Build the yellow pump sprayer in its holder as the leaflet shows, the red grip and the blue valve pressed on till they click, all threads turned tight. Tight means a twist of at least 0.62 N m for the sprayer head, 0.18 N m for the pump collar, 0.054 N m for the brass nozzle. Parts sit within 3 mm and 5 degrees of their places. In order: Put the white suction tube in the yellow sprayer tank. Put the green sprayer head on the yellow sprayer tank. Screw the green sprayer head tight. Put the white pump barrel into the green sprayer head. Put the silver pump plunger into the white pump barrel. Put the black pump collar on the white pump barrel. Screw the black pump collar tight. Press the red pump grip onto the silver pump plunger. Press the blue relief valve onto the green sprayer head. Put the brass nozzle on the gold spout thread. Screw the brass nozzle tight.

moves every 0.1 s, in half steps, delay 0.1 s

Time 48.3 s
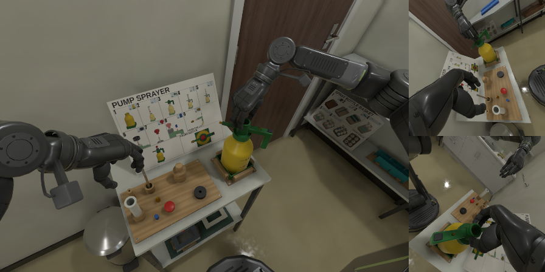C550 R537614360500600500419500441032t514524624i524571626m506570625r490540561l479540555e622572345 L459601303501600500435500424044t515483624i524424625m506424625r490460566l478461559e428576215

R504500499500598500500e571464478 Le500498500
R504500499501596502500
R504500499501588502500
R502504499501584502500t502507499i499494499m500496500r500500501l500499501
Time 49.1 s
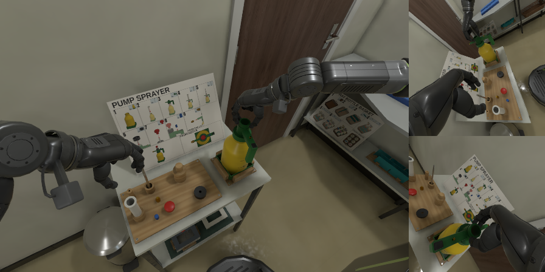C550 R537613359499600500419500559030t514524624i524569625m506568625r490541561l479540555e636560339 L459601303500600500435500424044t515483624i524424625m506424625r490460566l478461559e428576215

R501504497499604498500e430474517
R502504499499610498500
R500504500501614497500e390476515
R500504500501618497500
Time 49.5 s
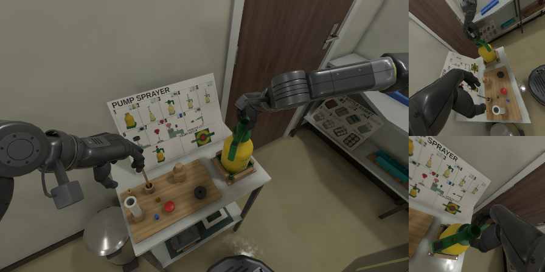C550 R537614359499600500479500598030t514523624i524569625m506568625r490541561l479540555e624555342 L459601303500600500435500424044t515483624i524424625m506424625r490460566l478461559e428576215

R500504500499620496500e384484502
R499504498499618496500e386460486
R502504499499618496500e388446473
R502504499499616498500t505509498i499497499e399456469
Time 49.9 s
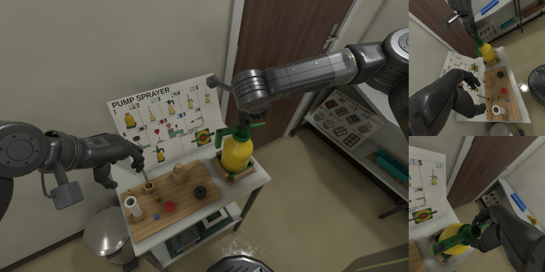C550 R537614359500600500559500580030t513523624i524568625m506568625r490541561l479540555e601549342 L459601303500600500435500424044t515483624i524424625m506424625r490460566l478461559e428576215

R500504500499612498500e414472470
R500502500499590498500
R501502502500564500500
R503502501498532501500
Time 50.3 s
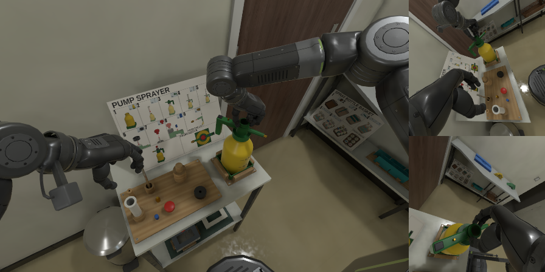C550 R536614359500600501598499518030t514524624i524569625m506568625r490541561l479540555e583544337 L458601303500600500435500424044t515483624i524424625m506424625r490460566l478461559e428576215

R504502499
Rt505509498i499496499l500500499
Rt506510498i499495499m500496499r500501499l500501499
Rt505510498
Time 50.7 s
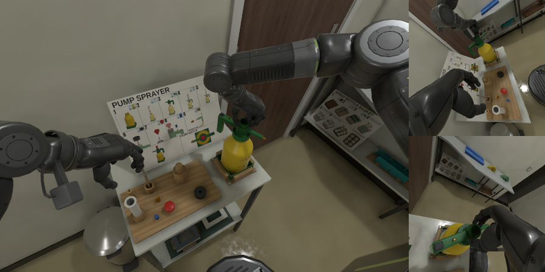C550 R536614359500600501599500514030t514524624i524569625m506568625r490541561l478540555e583545337 L459601303500600500435500424044t515483624i524424625m506424625r490460566l478461559e428576215

Rt502505500i500498500m500498500
Rt499500500i500501500m500501500r500499501l500499501
Rt499499500i500501500m500502500
R502502499498496501500t500498500i500502500m500503500
R502502499498482501500t500498500i500503500m500503500
R501498497500460500500t500496500i500504500m500505500e511482496
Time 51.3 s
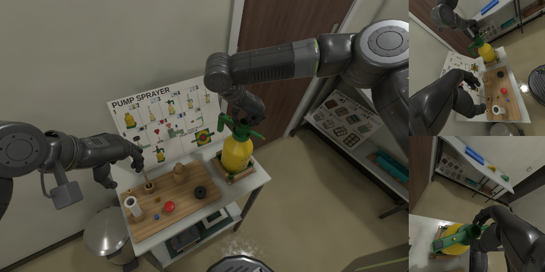C550 R536614360500600500599500514033t514522624i524570625m506569625r490541561l478540555e583545337 L459601303500600500435500424044t515483624i524424625m506424625r490460566l478461559e428576215

R503494497500432500500t501490500i500509500m500512500r500500502l500500502
R503492497500402500500t501485500i500514500m501519500
R505490496500386500500t501487500i500514500r500500502e568468501
R506490498500382500500m501507500r500500502l501500502e581472500
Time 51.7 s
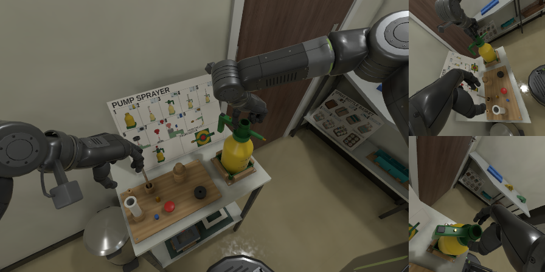C550 R536614360500600500582500557055t514512624i524580625m506583625r490541563l478539557e589540337 L458601303501600500435500424044t515483624i524424625m506424625r490460566l478461559e428576215

R504494499500384500500m500501500e592486502
R502496499500384500500r500500502
R504498499500384500500l500500501e614514503
R504498499498384501500
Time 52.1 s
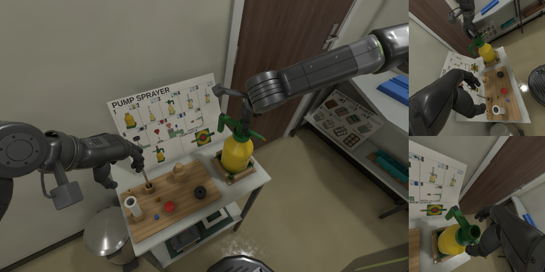C550 R536613359501600500500500600070t515504624i524589625m506590625r491541565l479539559e614538338 L459601303501600500435500424044t515483624i524424625m506424625r490460566l478461559e428576215

R504498499499392503500e600530495
R504498501501404502500
R504498501501412502500
R503498501499420503500
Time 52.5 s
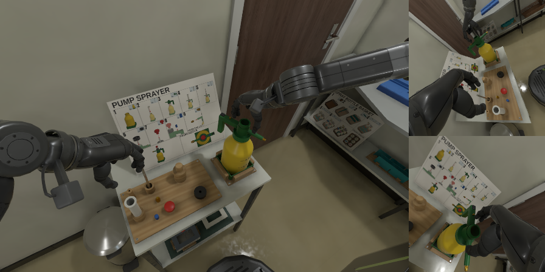C550 R537613359501600500437500578070t515504624i524589625m506590625r491541565l479539559e629542337 L459601304500600500435500424044t515483624i524424625m506424625r490460566l478461559e428576215

R501498502498424501500
R501498502498426501500e521560511
R501498502498426501500e509586520
R503500503500422500500e499594522
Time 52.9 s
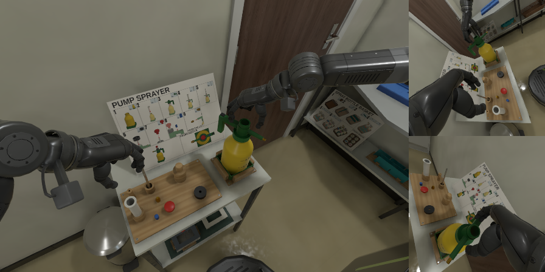C550 R537612359501600500405500531070t515504624i524589625m506590625r491541565l479539559e636551338 L459601303500600500435500424044t515483624i524424625m506424625r490460566l478461559e428576215

R503498501501416502500e479588523
R502500499500404500500e449582525
R501502497500394500500 Le500504500
R499494498498404501500e420524521
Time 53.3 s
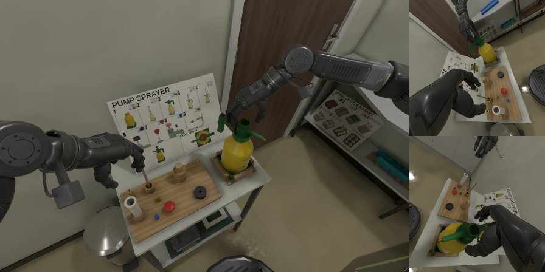C550 R537613360501600500404501472070t515504624i524589625m506590625r491541565l479539559e631570342 L459602304500600500435500424044t515483624i524424625m506424625r490460566l478461559e428577215

R499494498501428502500
R503518497500458500500
R502524499
R504540499
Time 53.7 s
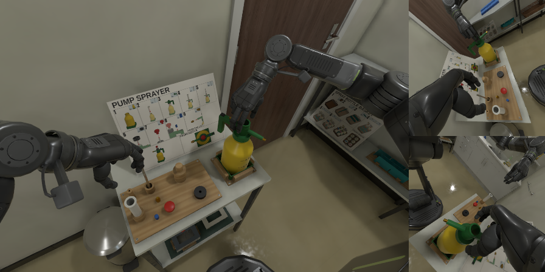C550 R537614360499600500433499426070t515504624i524589625m506590625r491541566l479539559e619575345 L459601303500600500435500424044t515483624i524424625m506424625r490460566l478461559e428577215

R502546499
R502544499e501514497
R502536499
R502520499
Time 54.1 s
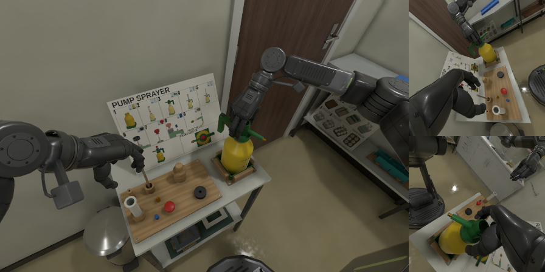C550 R537623360499600499433499426070t515504624i524589625m506590625r491541566l479539559e619578345 L459601303500600500435500424044t515483624i524424625m506424625r490460566l478461559e428576215

hold
Rr499500501
Rr499500502
hold
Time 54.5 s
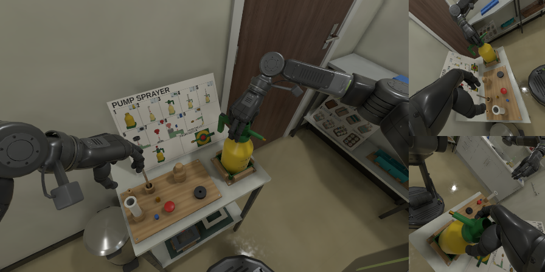C550 R537625360499600500432499426070t515504624i524589625m506590625r490540565l479539559e619579345 L459601303500600500435500424044t515483624i524424625m506424625r490460566l478461559e428576214

Rt500506500i500494500m500495500r500500501
hold
Rt500505500i500494500m500495500
Rt500505500i499500500m500495500
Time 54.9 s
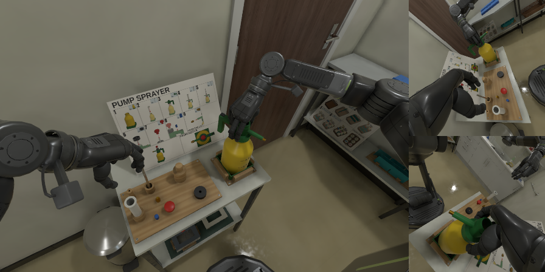C550 R537625360498600500432499426061t515509624i524585625m506585625r490540565l478539559e619579345 L459601303500600500435500424044t515483624i524424625m506424625r490460566l478461559e428576215

Rt500505500m500495500
Rm501500500
Rt501511499i500492500m500494499r500501500l500500499
Rt502526496i499485499m500487497r500501498l500500497
Rt503539489i499478497m499479494r500500497l501500497
Rm499481495r500500497
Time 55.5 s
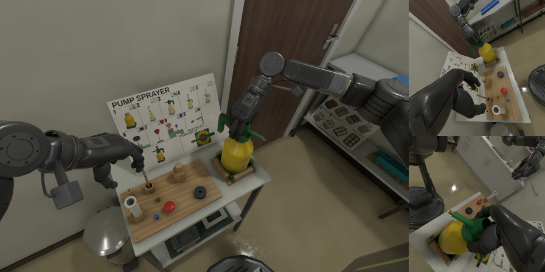C550 R537625360498600500432499426055t515513624i524583625m506582625r490541564l478539557e619579345 L459601303500600500435500424044t515483624i524424625m506424625r490460566l478461559e428576215

R504502499501510497500t503541488i498479497m499480495r500500497l501501498
R504502499499530498500m500480495l501501498
R504504499499558498500r500500497l500500498
R504504501499586498500l500500498e569486485
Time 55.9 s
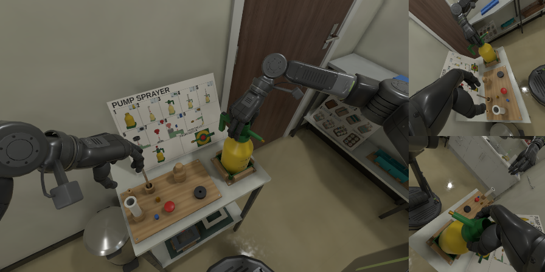C550 R537625359499600500423500436054t516513624i524582625m506581625r490541561l479540555e621578345 L459601303500600500435500424044t515483624i524424625m506424625r490460566l478461559e428576215

R504504499500600500500
R506504498498594501500r500501497l500501498
R504504499498586501500
R502504499500580500500
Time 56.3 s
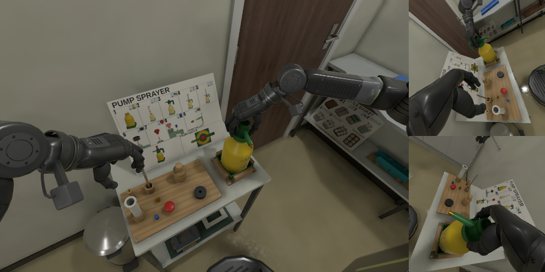C550 R537625360500600500400500504054t516513625i524582625m506581625r490543558l478541552e636574341 L459601303500600500435500424044t515483624i524424625m506424625r490460566l478461559e428576215

R501504497500580500500t502541488r500501498l500501498
R501504497500582500500e498512501
R501504497500590500500e483546506
R501504497500598500500
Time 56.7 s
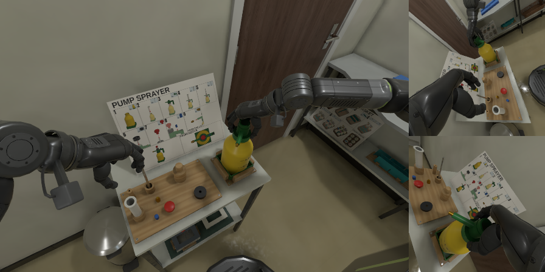C550 R537625359501600500414500551053t515513625i524582625m506581625r490544557l478542551e637573341 L459601303500600500435500424044t515483624i524424625m506424625r490460566l478461559e428576215

R502504499501590502500
R500504500501570502500
R500502500500552500500
R500502500500540500500
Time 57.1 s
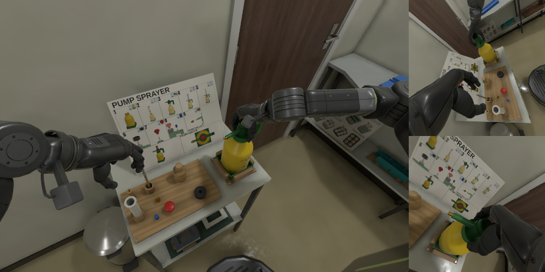C550 R537625359500600500455500590053t514512624i524581625m506580625r490544557l478542551e629579343 L459601303500600500435500424044t515483624i524424625m506424625r490460566l478461559e428576215

R500502500500534500500
R502502499500532500500
R503502501500524500500
Rt508543488i498483497m499482496
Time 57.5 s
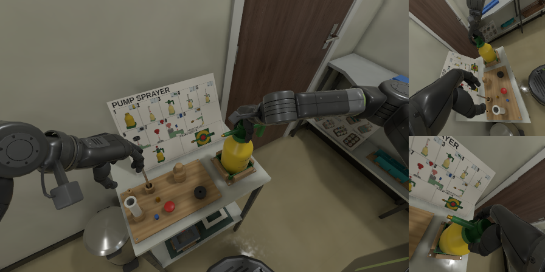C550 R536625359501600500478500597053t510511624i525579625m507580625r490544558l478542551e621579345 L459601303500600500435500424044t515483624i524424625m506424625r490460566l478461559e428576215

R504502501
Rt510543488
hold
R504502501501508502500t511543488
R504502501501516502500
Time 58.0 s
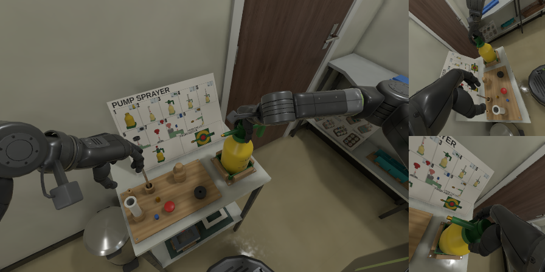C550 R536625359501600501479500598053t511511624i525579625m507580625r490544558l478542551e621579345 L459601303500600500435500424044t515483624i524424625m506424625r490460566l478461559e428576215

R504504501499522503500
R504504501498526501500t513543488i497483497
R504504501500524500500
hold
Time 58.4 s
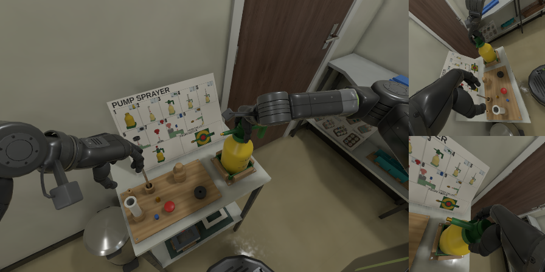C550 R536625359501600500490500599053t510511624i525579625m507580625r490544558l478542551e618580345 L459601303500600500435500424044t515483624i524424625m506424625r490460566l478461559e428576215

Rt516544487i496484497m498482495
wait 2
Rt511528496i498490499m499489498r500500499
Rt502505500i500498500m500498500r500500499
Rt500499500i500501500m500501500r500499500
R506504500499508503500t501499500i500502500m500501500r500499500
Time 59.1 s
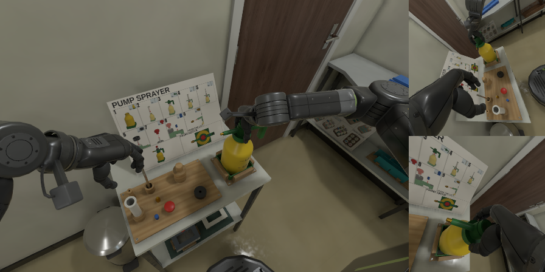C550 R536625359501600501492499600055t508509624i526579625m508580625r490544558l478542551e617580345 L459601303500600500435500424044t515483624i524424625m506424625r490460566l478461559e428576215

Rt501499500i500503500m500502500r500500501
R506504498t501499500i500503500m500503500r500501500
Rt503494500i499507500m500507500r500500502l500499502
Rt505492500i499509500m499510500r501497504l500499503
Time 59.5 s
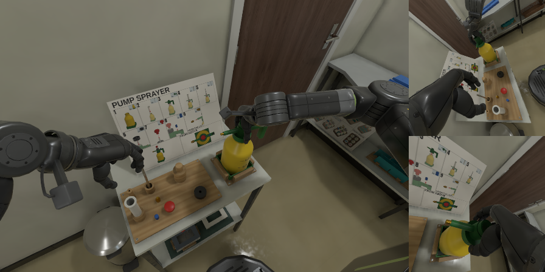C550 R536625359500600501495499600061t508507624i526583625m508583625r489544558l478542551e616580345 L459601303500600500435500424044t515483624i524424625m506424625r490460566l478461559e428576215

Rt505496500i499506500m499506500r501495506l501498506
Rt503501500i499502500m499501500r501497507l500499504
R504496499t502503500r500499508l500500502 L500504500500496500500
R504476499r500500506l500500502 L496518501500486500500
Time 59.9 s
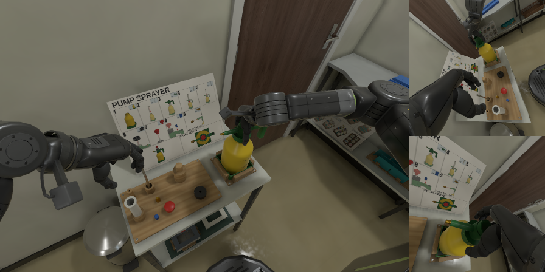C550 R536625359501600501495499600073t514503624i524590626m506590626r491539564l478540556e616580345 L459601303500600500435501424044t515483624i524424625m506424625r490460566l478461559e428576214

R504448501r499501504 L492534501500478500500
R504424499r499500500 L487544500501470502500
R509416501500494500500r500500498l500500501e506458500 L485550499501468502500
R526422512500480500500e538460494 L485552499500466500500
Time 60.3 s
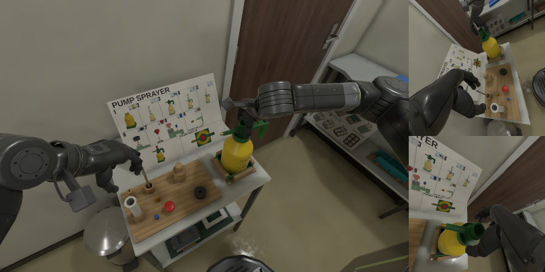C550 R537616359500600500496500600071t514504624i524590626m506590626r490540569l478540558e616576345 L457608304500600500446500416044t515483624i524424625m506424625r490460566l478461559e428578211

R550440526500464500500r500500498l501500501e582474485 L485554501500466500500
R573464537500448500500e613492471 L486558503501466502500
R587482545500438500500r500501499 L488562502501468502500
R589492546499434503500l500499501 L492572501500474500500
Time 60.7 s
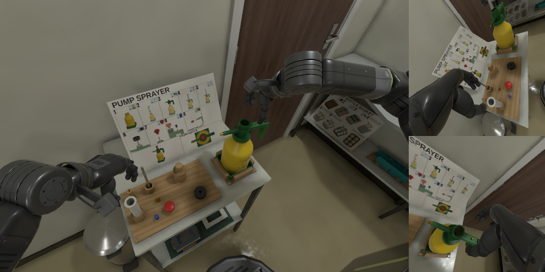C550 R546604364501600500472500596071t515504624i524590626m506590626r490540567l479540559e631571342 L453620304500600500469500405044t515482624i524424625m506424625r490460566l478461559e428580207

R589494546498432501500 L494574500500484500500
R589492546500432500500 L496562499501492502500
R580492543501438502500 L497536499
R564492536503450501500 L499516498
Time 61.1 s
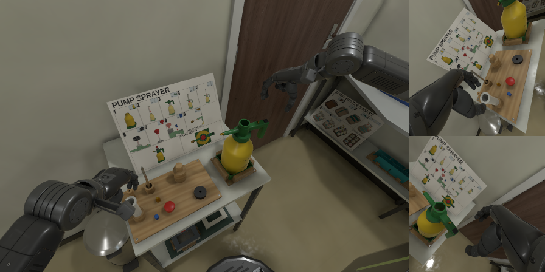C550 R566602375500600499426501568071t515504624i524590626m506590626r490540566l479539560e656573330 L451635305500600500482500402044t515482624i524424625m506424625r490460566l478461559e428585205

R542494523503466501500
R521496510500482500500
hold
hold
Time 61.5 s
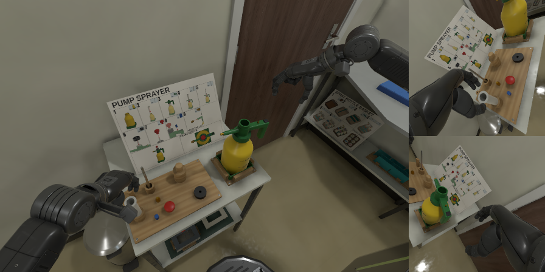C550 R574602380500600500414500551071t515504624i524590626m506590626r490540566l479539560e658574328 L451637305499600500482500402044t515482624i524424625m506424625r490460566l478461559e428585205

hold
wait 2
R502498499
L499498498
hold
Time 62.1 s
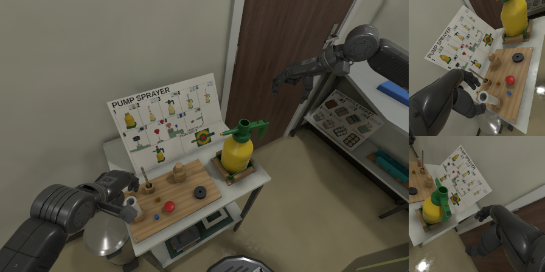C550 R574602380500600500414500551071t515504624i524590626m506590626r490540566l479539560e658574328 L451637305499600500482500402044t515482624i524424625m506424625r490460566l478461559e428585205

hold
hold
Rt500506501i500496500m500496500 L499514498
Rm500495500 L499530498
Rt500505500i500496500m500495500 L499536498
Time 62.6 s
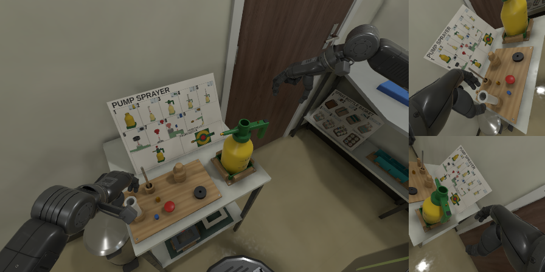C550 R574602380500600500414500551066t515507625i524588626m506587626r490540566l479539560e658574328 L451639304499600500482500402044t515482624i524424625m506424625r490460566l478461559e428585205

Rt500503500i500496500m500496500 L499532498
Rt500499500i500499500m500499500 L499518498
Rt501507500i500495500m500495499r500500499l500500499 L502506499
Rt500501500i500498500m500499500r500499500l500501500
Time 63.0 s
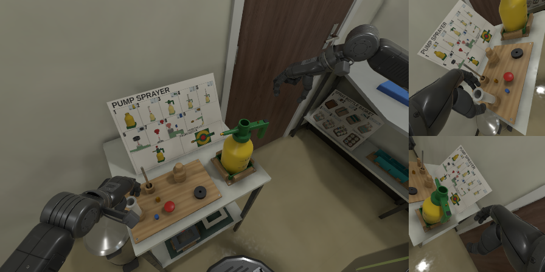C550 R574602380500600500414500551057t515511625i524583626m506582625r490540566l479539560e658574328 L451644304499600500482500402044t515482624i524424625m506424625r490460566l478461559e429587205

Rt500505500i500497500m500497500r500500499
Rt500498500i500501500m500501500r500500501
Rm500501500 L499498498t500495500i500505500m500505500
Rl500499500
Lt500495500i500505500m500505500
